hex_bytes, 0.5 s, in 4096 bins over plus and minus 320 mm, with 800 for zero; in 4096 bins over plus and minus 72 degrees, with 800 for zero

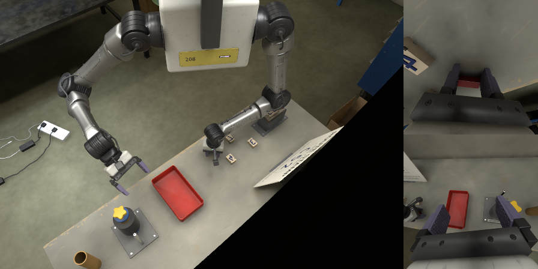R -228 933 388, 61 64 -47, -61 0 -80, 94. L 59 1237 661, 0 100 -1, -99 0 10, 43. Base. Camera 1251, 0 85 53, 100 0 0

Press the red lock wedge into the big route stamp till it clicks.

8008008008008008000007CD7C26F180183B81DA68800800800
